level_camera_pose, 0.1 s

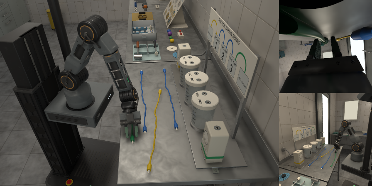R -70 773 695, 7 64 -76, 100 -1 9, 31. Base. Camera 795, -3 61 79, 100 5 0
R482693424507564424600499509031 B500500500

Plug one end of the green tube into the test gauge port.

R482693424507564424600499508031
